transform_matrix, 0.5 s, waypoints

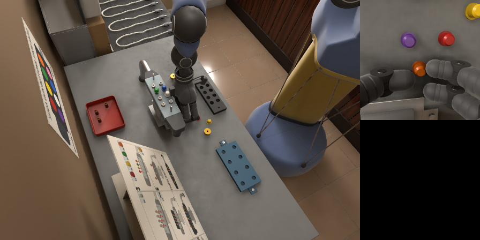R 536 -629 9, 13 11 -98, 73 66 17, 10, tips 0 -17 158, 15 16 160, -15 15 160. Base. Camera 992 -527 769, -49 -12 -86, -34 94 6
matrix: -0.669 0.731 0.132 0.536 0.743 0.659 0.114 -0.629 -0.004 0.174 -0.985 0.009; gripper: 0.010; thumb: 0.000 -0.017 0.158; index: 0.015 0.016 0.160; middle: -0.015 0.015 0.160
base: 0.000 0.000 0.000

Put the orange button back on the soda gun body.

matrix: -0.675 0.726 0.131 0.537 0.738 0.665 0.114 -0.629 -0.004 0.173 -0.985 0.008; gripper: 0.002; thumb: 0.000 -0.013 0.157; index: 0.015 0.011 0.159; middle: -0.015 0.009 0.159
